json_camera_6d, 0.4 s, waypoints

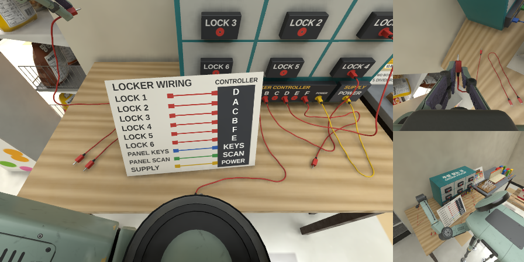R -332 -299 448, 10 -3 99, 50 86 -2, 12. Base. Head 0 53. Camera 561, 0 -60 -80
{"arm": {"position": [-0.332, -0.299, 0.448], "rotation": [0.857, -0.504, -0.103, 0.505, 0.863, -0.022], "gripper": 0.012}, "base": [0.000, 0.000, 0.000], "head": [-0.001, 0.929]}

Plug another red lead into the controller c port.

{"arm": {"position": [-0.271, -0.393, 0.411], "rotation": [0.696, -0.660, -0.284, 0.716, 0.669, 0.199], "gripper": 0.000}, "base": [0.000, 0.000, 0.000], "head": [-0.001, 0.929]}
